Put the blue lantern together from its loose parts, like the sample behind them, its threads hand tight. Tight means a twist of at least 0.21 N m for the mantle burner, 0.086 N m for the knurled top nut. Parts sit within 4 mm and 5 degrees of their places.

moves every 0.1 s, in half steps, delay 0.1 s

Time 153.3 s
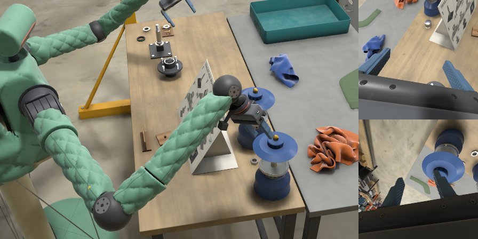C541 R547759520552585492437545564060e425770461 L485762727553566447416531455110e362804788

hold
hold
hold
hold
hold
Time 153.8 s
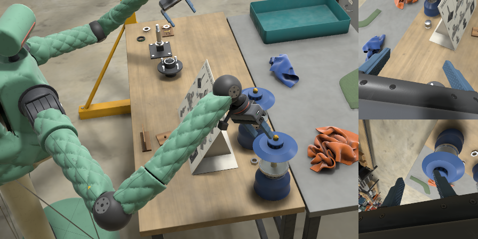C541 R547759520552585492437545564060e425770461 L485762727553566447416531455110e362804788

done
